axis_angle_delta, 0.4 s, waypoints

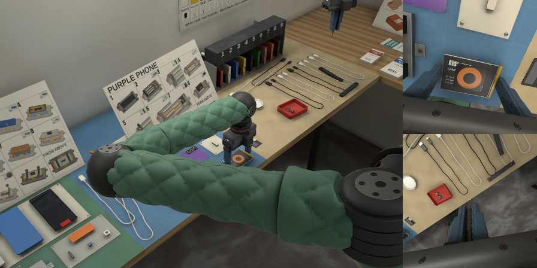R 714 -527 304, 0 0 -100, -32 -95 0, 9. L 651 -14 20, 1 0 -100, 7 -100 0, 89. Base. Camera -92 758 994, 59 -49 -64, -64 -77 0

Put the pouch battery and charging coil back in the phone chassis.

right position: 0.0 0.0 0.0; gripper: 0.0
left position: 0.1 2.2 3.4; rotation: 0.65 0.76 -0.03 0.2; gripper: 8.6
base: 0.0 0.0 0.0
